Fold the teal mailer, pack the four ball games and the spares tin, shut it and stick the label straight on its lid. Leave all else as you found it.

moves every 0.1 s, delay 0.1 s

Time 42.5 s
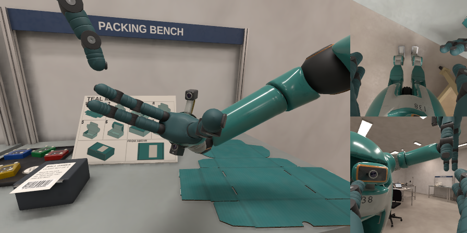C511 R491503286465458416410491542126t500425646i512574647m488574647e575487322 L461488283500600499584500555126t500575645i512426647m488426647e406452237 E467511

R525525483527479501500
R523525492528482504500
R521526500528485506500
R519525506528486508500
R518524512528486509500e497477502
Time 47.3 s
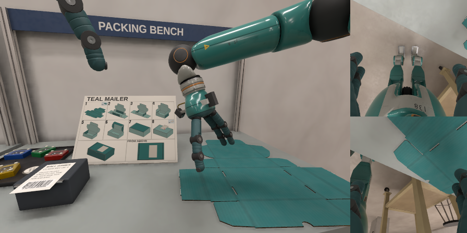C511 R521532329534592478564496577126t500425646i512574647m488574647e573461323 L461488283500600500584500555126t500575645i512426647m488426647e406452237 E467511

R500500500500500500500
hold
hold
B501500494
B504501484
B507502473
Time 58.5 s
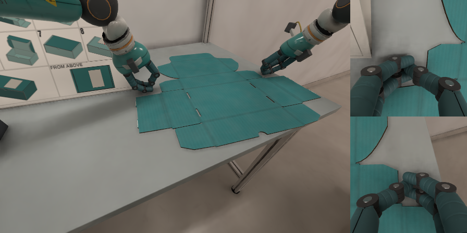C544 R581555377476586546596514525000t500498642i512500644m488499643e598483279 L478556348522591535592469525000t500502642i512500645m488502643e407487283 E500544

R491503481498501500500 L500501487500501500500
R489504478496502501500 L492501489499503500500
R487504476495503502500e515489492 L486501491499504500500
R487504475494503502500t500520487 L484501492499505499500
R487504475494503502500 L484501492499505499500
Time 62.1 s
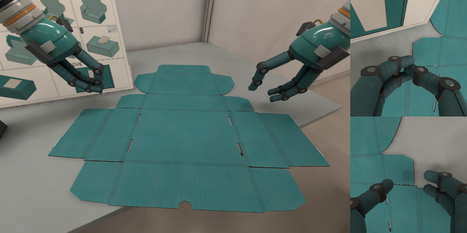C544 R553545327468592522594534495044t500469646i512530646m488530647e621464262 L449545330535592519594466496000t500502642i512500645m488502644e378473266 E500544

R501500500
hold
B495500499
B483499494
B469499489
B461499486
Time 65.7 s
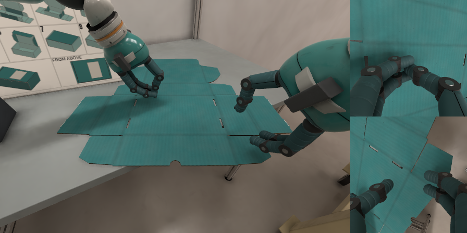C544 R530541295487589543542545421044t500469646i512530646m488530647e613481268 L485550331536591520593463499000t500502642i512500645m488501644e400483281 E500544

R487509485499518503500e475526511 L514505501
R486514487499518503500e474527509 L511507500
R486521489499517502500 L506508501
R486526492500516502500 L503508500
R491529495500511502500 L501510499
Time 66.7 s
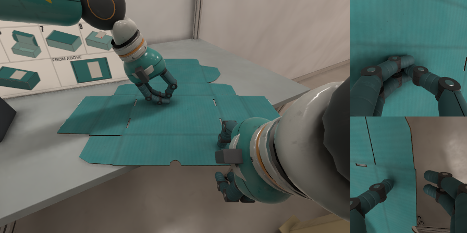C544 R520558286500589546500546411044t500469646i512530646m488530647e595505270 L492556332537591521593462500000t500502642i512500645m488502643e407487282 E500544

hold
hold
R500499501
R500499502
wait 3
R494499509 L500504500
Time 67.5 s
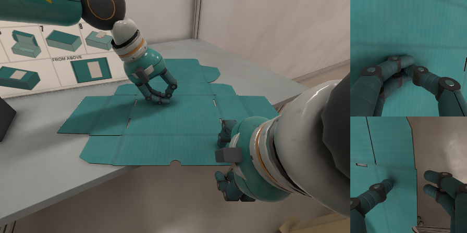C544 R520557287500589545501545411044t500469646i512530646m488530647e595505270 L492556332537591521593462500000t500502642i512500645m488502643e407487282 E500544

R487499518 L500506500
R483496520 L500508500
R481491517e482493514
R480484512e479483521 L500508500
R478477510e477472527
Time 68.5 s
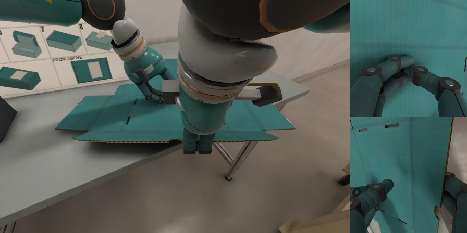C544 R504545301500589545501545411049t500469646i512535647m488535647e579491285 L492556333537590521592462500000t500502642i512500645m488504642e407487283 E500544

R499496538501501501500i500490499m500490499
R500504536i500488499m500488499
R500508531i500487498m500487498
R500506518i500488498m500487498
R501501507500500500500i500489498m500488498
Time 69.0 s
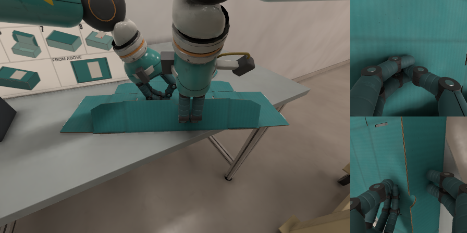C544 R503545316500590544501544410047t500469646i512533647m488534647e578488286 L492556333537590521592462500000t500501642i512500644m488504643e407488283 E500544

R502496493494500500500
R502492482488501500500
R503495476486500501500i500499500 L499505497
R504502475486500503500i500501500m500499500 L499502497
R506508474490500508500i500503500m500501500 L500494498
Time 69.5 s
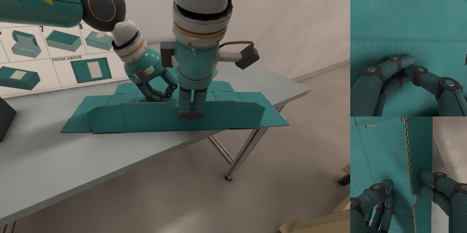C544 R504543310499595531500531405038t500469646i512523646m488523645e579487286 L492556332537590521592462500000t500501642i512500644m488504643e407488282 E500544

R505510475494500512500i500506501m500503501 L500486499
R504507484497500509500i500506501m500506501 L500486500
R502503494m500506501
L500501500
L500501500
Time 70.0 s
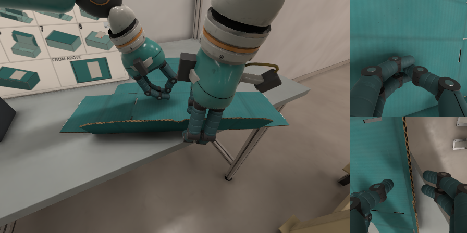C544 R505546301486597521497521402043t500469646i512529646m488528646e588492281 L492552332537591521593463500000t500501642i512500644m488503643e406485283 E500544

hold
R500500500
R499499503502499498500 L500503501500499500500
R499498508506499495500 L500506504500498500500
R499497511508498492500 L501509505500498500500
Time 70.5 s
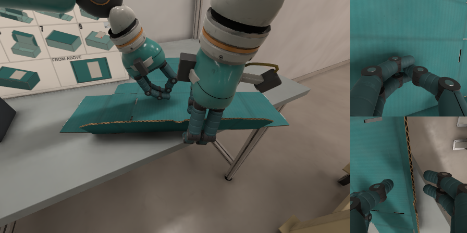C544 R505546301487597522498522402044t500469646i512529647m488530646e588492281 L492552332537591521593463501000t500501642i512500644m488503643e406485283 E500544

R498496511509498491500 L501509506500498500500
R498495511510499493500 L500510504500498500500
R499494510509499496500 L500512502
R500495516509500499500e498493504 L500510501
R499498526508500500500e499493503 L500509500
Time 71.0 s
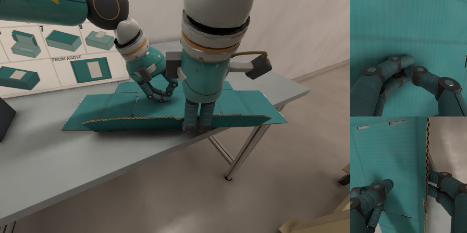C544 R505543307498593537504537407045t500469646i512530647m488530647e581488285 L492556335536590523593462503000t500501642i512500644m488504643e408488283 E500544

R499503532506500501500
R499510531
R500511523i500498500m500498500
hold
R501499499497500500500i500496500m500496500
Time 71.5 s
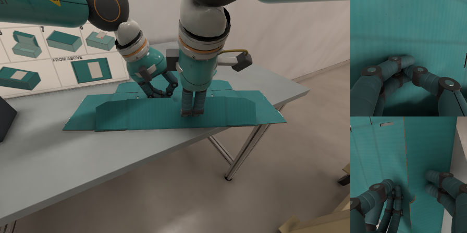C544 R504545320498589545504545411047t500469646i512532647m488532647e580487286 L492556335537590523592462503000t500501641i512500644m488504643e408488283 E500544

R501494486490500499500
R502493477486500500500i500496500m500496500 L500507499
R503498474487500501500 L499504499
R505505472491500505500 L500498499
R507510470498500511500i500500499m500499500 L500489499
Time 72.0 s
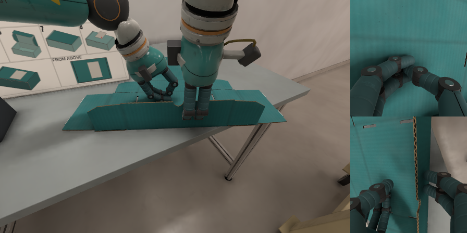C544 R505543312498596529504529404043t500469646i512528647m488529647e581486286 L492556335536590523592462503000t500501642i512500644m488504643e408488283 E500544

R506509475502500511500i500502500m500501500 L500485499
R503504487502500506500m500502500
hold
hold
hold
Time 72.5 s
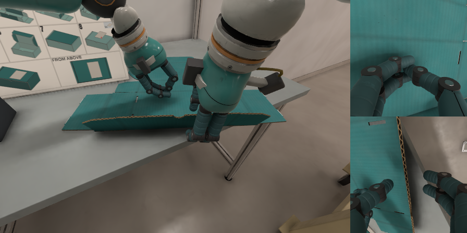C544 R507546303485595529500529404044t500469646i512529647m488529647e590491280 L492552334536591523593463504000t500501642i512500644m488503643e407486283 E500544

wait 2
R500501499
hold
R500501499
L501501500
hold
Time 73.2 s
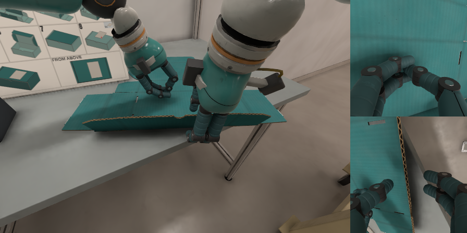C544 R507546302486595529500529404044t500469646i512530647m488530647e590491280 L492552334536591522593463504000t500501642i512500644m488503643e407486283 E500544

R500499499t500496500i500504500m500504500 L499499500499499500500t500482489i500516491
R503490495500497500500t500492500i500508500m500508500 L493490500498492499500t500491494i500507495m500503497
R506480492500494499500i500508500 L488481500498486498500t500510501i500489501m500486502
R507476490500492499500 L486477499498483497500t500521503i500477502m500478503
R508478491500491499500e510480502 L488479498497482497500t500522504e487488497
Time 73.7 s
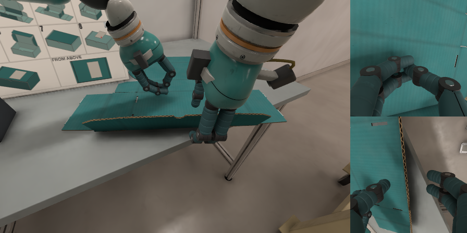C544 R508542300485595528504529404056t500463646i512535647m488535647e592489280 L490548335535591524591461514000t500502642i512498644m488501643e405484283 E500544

R510482495500488498500e513480500 L491482496496482497500t500519504i500483502m500480503
R512486499500485498500m500501500 L495484494496483497500t500509501
R513491501499483498500 L498487491497484497500
R515493503499483497500 L500489490497484497500
R514495504500483497500 L501490490497485497500
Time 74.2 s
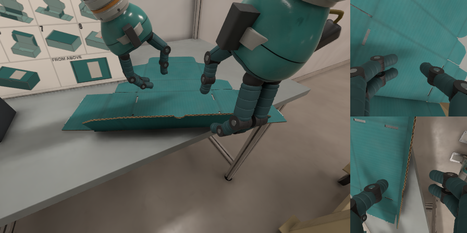C544 R514533298481595524528529408060t500461646i512538647m488538647e600479279 L485538332531590530579458544032t500526645i512476647m488476647e400480281 E500544

R514496504500482498500 L502491490497485498500
R514496504500482498500 L502491489497485498500
R515496504500482498500 L503490488497485498500
R515497503500482498500 L503491488497485497500
R516497503500482498500 L504493487497485497500
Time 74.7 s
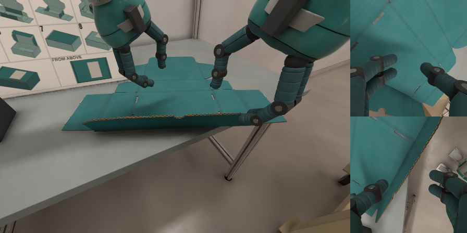C544 R522530300479596517558527423060t500461646i512538647m488538647e608473274 L486533326526591533561458567033t500526645i512476647m488475647e400479281 E500544

R517498502500482497500 L505494486497485498500
R517500501500482497500 L507494485497484498500
R519502499500483498500 L509496483497484497500
R521503497500483498500 L510498481497483497500
R522504496500482497500 L512500478497483497500
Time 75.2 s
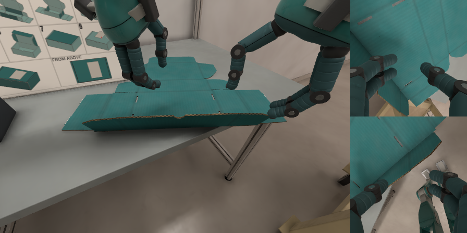C544 R531530301479597511581524447060t500461646i512538647m488538647e614469269 L489529318521591535537459584033t500526645i512476647m488475647e403481283 E500544

R523506495500482497500e513491487 L513500477497483497500
R524507494500482498500 L514501477497483497500
R523506494500482498500 L514501477497483497500
R523506495500482497500 L514503477497484497500
R522506495500482497500 L514506479497485498500
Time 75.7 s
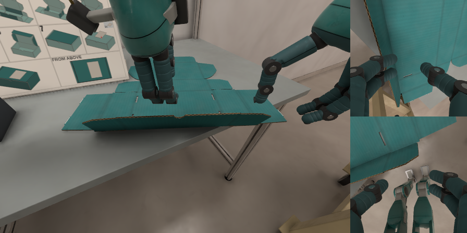C544 R543533298481598504595520477060t500461646i512538647m488538647e621465262 L496529306515592536506463593033t500526645i512476647m488475647e413487285 E500544

R517505496500482498500 L512515484497490499500
R512504497500484498500 L510522490499495499500
R507502499500490498500 L505525499e504510497
L501526507
L499526511
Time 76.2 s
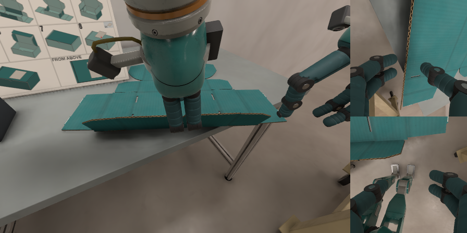C544 R552535296484599499599516505060t500461646i512538647m488538647e624464258 L502538299511593535490466593033t500526645i512476647m488475647e420494285 E500544

L499523510
L500514506
L500505502500500500500
hold
L500500500
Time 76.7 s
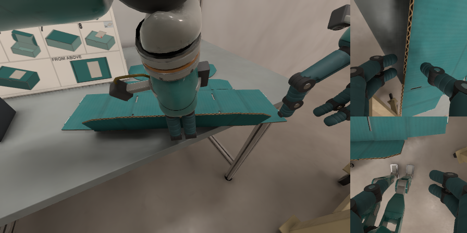C544 R552535296485599499599515505060t500461646i512538647m488538647e624464258 L501547303511593535490466593033t500526645i512476647m488475647e419497283 E500544

R500501500 Lt500496500i500505500m500504500
R499505500 Lm500505500
R499510500 Lt500495500i500505500m500505500
R499512501 Lt500495500i500506500m500505500
R499512501 Lt500496500i500505500m500505500
R498511501 Lt500496500i500506500m500505500
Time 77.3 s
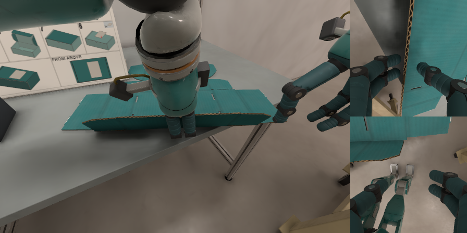C544 R551539296485599499599515505060t500461646i512538647m488538647e624466258 L502547303511593535490466593021t500520645i512482647m488481647e419497283 E500544

R498511501 Lt500496500i500506500m500505500
R499512501 Lt500496500i500506500m500505500
R499512501 L501500500t500496500i500506500m500505500
R498512501 Lt500496500i500506500m500505500
R498512501 Lt500496500i500506499m500506499
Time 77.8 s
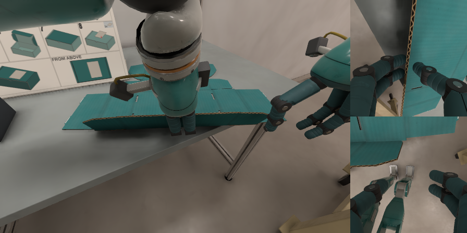C544 R550545296485599499599515505060t500461646i512538647m488538647e622470259 L502547303511593535490466593008t500514645i512490647m488488647e420497283 E500544

R499512501 Lt500496500i500506499m500506500
R499510502 L500499500t500496500m500505500
R500503509 L500499501t500499500i500501500m500502500
R502496517500500501500 L500500502t500490495i500508496m500507496
R501492524500500505500 Lt500480489i500516492m500515492
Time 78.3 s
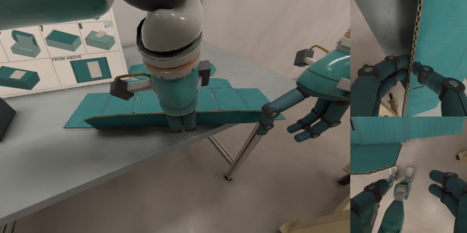C544 R550549299485599499599515505060t500461646i512538647m488538647e621473261 L502547303511593535490466593001t500511646i512494647m488493647e420497283 E500544

R499492527500500509500 Lt500474484i500522488m500520489
R495493527500500511500 Li500521488
R491495525500500511500e495503506 Lt500475485
R483495522500500508500e490503511
R478495516500501504500 Li500520489
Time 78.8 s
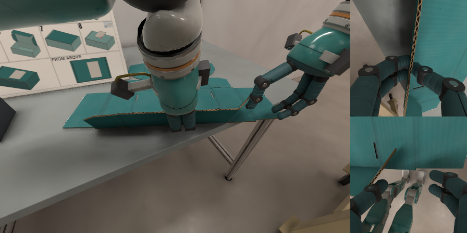C544 R547546313468595498595532505060t500461646i512538647m488538647e619474263 L502547304511593535490466593000t500509644i512496646m488494646e420497283 E500544

R473496509500501502500
R472500502
R472502496
R474504490t500498500 L500499500
R477506483
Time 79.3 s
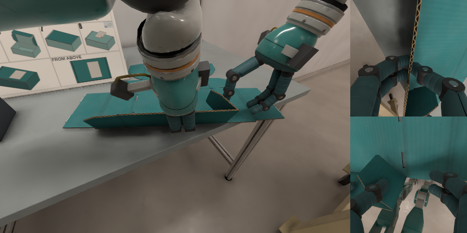C544 R533545315466594498594534505059t500462645i512538647m488538647e612477270 L502547303511593535490466594000t500509644i512496646m488494646e420497283 E500544

R482507481t500497500
R490505487
hold
Lm500520489
hold
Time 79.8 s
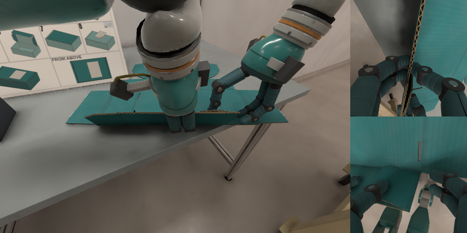C544 R526547309466594499594534504060t500461645i512538647m488538647e610479271 L502547303511593535491466594000t500508644i512496646m488494646e420497283 E500544

R501499501
R505487510 L500496501
R512473521 L500492501
R523466524 L500489500
R531468523500500501500t500500501 L500487498
R530478532500501504500t500501500 L500485495
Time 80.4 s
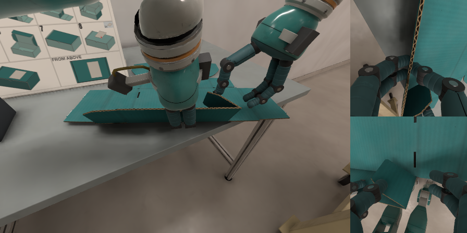C544 R532538316466594498594534505061t500460645i512538647m488538647e611474271 L502544303512593535490466593000t500509644i512496646m488494646e420496283 E500544

R525488543500502507500 L499484493
R520495549500502509500 L499483492
R517497551500502509500 L499483491
R515503549500502509500 L499483491
R511510544501502509500 L499484493
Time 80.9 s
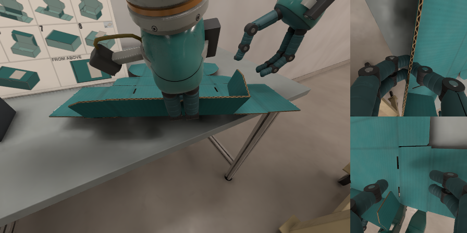C544 R544531338454589499589546502060t500461645i512538647m488538647e608474274 L501535300512593535490466594000t500509644i512496646m488494646e420492285 E500544

R503525528501502508500 L500489495
R494536513501501506500 L500494497500501500500
R487538503500501504500 L500497499
R481531500500501503500
R475518499 L500499500
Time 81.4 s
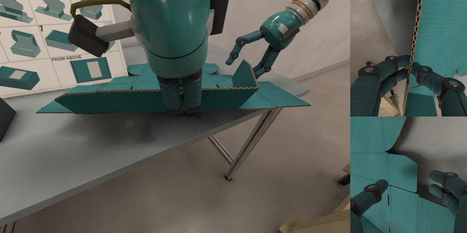C544 R544544351442582499582558500060t500461645i512538647m488538647e596484280 L501530297512593535491466594000t500509644i512496646m488494646e421490286 E500544

R472507499 L500502500
R480500499 L500515499
R492500498 L500531498
R499500498 L500538498
L500535498500500500500
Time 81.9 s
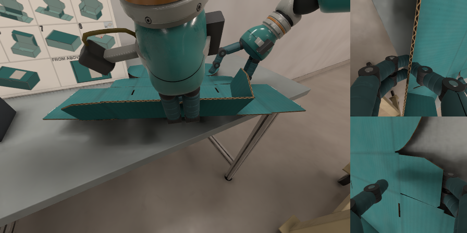C544 R533549350441581500581559500060t500461645i512538647m488538647e592487281 L501537297512593535491466594000t500509644i512496646m488494646e420494284 E500544

R500499499 L500522498
hold
hold
hold
hold
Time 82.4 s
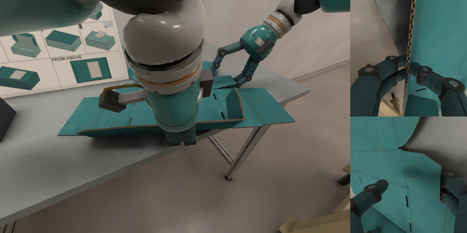C544 R533548350441581500581559500061t500461645i512538647m488538647e592487280 L501547296512593535491466594000t500508644i512495646m488494646e419499282 E500544

hold
L499500501
hold
R500499501
hold
L500499500
Lt500477487i500521488m500521489
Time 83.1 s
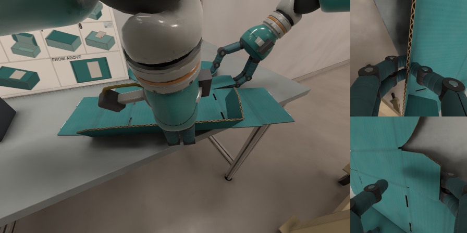C544 R533548350441581500581559500061t500461645i512538647m488538647e592487280 L501547297512593535491466594000t500508644i512495646m488494646e419499282 E500544

Lt500488494i500511495m500511495
Lt500499500i500501500m500501500
Lt500501500i500499500m500499500
Lt500502500i500497500m500497500
Rm500499500 Lt500503499i500497499m500497499
Lt500508500i500489499m500491500
Lt500510500m500491500
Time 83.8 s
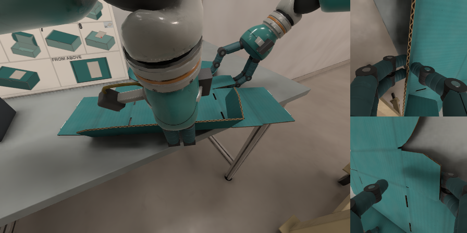C544 R533548350441581500581559500061t500461645i512538647m488538647e592487281 L501546297512593535491466594003t500512644i512492646m488491646e419498282 E500544

Lt500506501
Lt500502501
hold
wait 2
L500489495
L500470486e504484509
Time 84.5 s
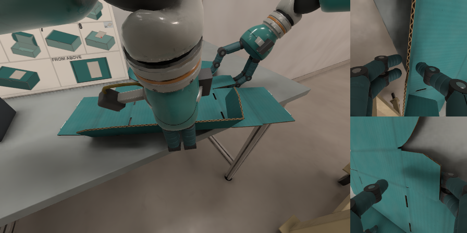C544 R533548350441581500581559500060t500461645i512538647m488538647e592487281 L501546297512593535491466594020t500519646i512482646m488482646e419498282 E500544

L494464495498500500500e497467514
L485476521495500500500e482466509
L478487541493501500500
L476491548492501500500
L478499547493501500500
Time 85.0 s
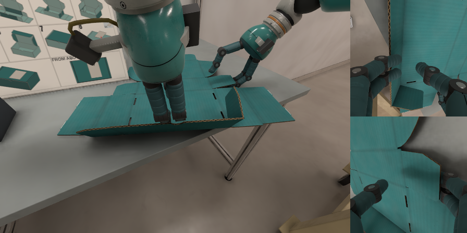C544 R533548350441581500581559500060t500461645i512538647m488538647e592487281 L496534302512595529492472596020t500519646i512482646m488482646e413486286 E500544

L482514543495501500500
L488530535497500500500
L494542527
L498544517
L500538509
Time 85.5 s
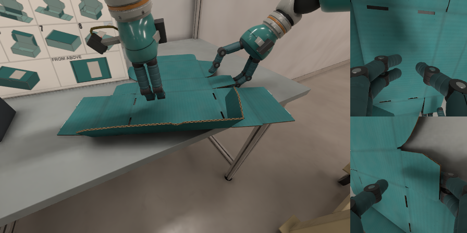C544 R533548350441581500581559500060t500461645i512538647m488538647e592487281 L488544323512597521492480598020t500519646i512482646m488482646e410487284 E500544

R495495502500498500500 L500525504
R486487506500496500500 L500511501
R477481506500495499500 Li500498502
R471482503500497498500
R468487500501499497500 Li500495503
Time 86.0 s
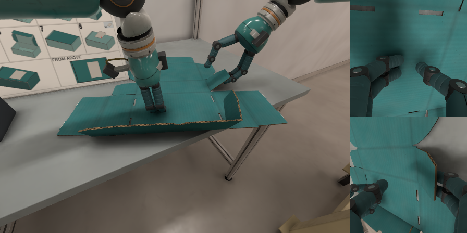C544 R528544352442581497581558503061t500461645i512538647m488539647e587485284 L487555326512597521492480598018t500519646i512485644m488482646e412492283 E500544

R466496499501500495500 Li500494503
R467505499500500493500 Li500493504
R469511499500500493500 Li500492504
R474515499500500493500 Li500491504
R478519499500500494500 Li500490504
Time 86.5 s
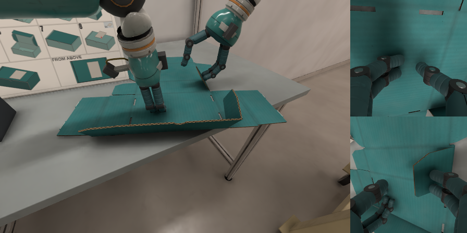C544 R511543351450587497587550505061t500461645i512538647m488539647e577482288 L487554326512597521492479598018t500519646i512486645m488482646e412492283 E500544

R484516500501501495500 Li500489504
R493508501
R499501501 Li500488504
Rm500501500 Li500487504
Li500486504
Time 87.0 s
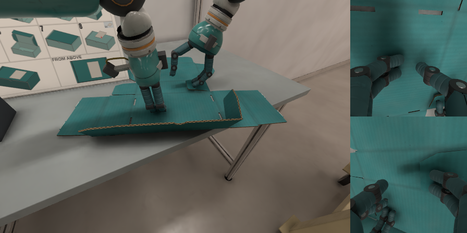C544 R504549351457590498590544504060t500461645i512538647m488538647e569483290 L487554326512597522492479598018t500519646i512485645m488482646e412492283 E500544

hold
R503497501t500504500i500496500m500496500 L500502499t500504500i500481504m500496500
R513482504500499500500t500512500i500488500m500488500 L500488499t500512500i500470503m500487501
R523465507t500512500i500488500m500488500 L499472498500501500500t500519500i500461501m500480501
R523461502499503500500t500504500i500497500m500497500 L494463497501506500500t500516500i500474498m500484500
R518468495498508501500t500513497i500490498m500490498 L488466493500512501500i500498498
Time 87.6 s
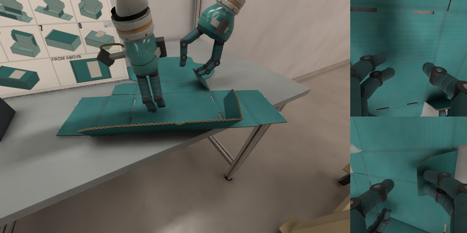C544 R511539353457590498590543504040t500471645i512528647m488528647e574479290 L487546326512597522494479598054t500533646i512455648m488468647e411489283 E500544

R512478490498512501500t500523492i500482495m500482495 L482473491500515502500i500509499
R507485487498515500500t500503499i500497499m500497499 L480478492500517502500i500511500
R504489485498517500500t500493503i500504502m500504502 L480481491500518502500m500499500
R502490484498517501500i500508503 L481483490500518502500
R500491482498517501500t500494502 L482487489500518502500
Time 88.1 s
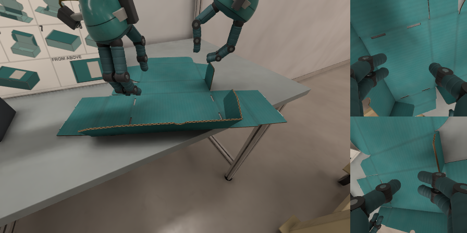C544 R516529347457590507588544480028t500477644i512523646m488523646e589473286 L477533321515597518524478595060t500539646i512461647m488462646e400480281 E500544

R498494479498518501500e519489491 L483491488500517502500
R495497476498518501500 L485496487500515501500
R492499475498518501500 L487499486500513501500
R490502473497518501500 L489502485500512501500
R490502473497518501500 L489503486501512502500
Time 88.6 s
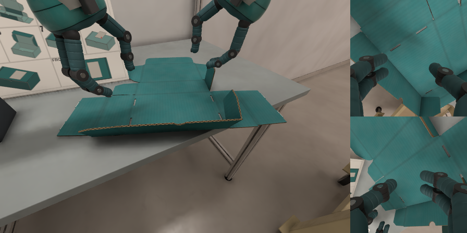C544 R514527335459589519575545451034t500474645i512524647m488525647e599468281 L469530314517597514550479584060t500539646i512461647m488462647e390475276 E500544

R490502474497518500500 L489504486501512502500
R490502474498518500500 L489504485500512501500
R490502473498518501500 L489504485500512501500
R490503473497519501500 L489503485500512501500
R490503473497519500500 L490503485500512502500
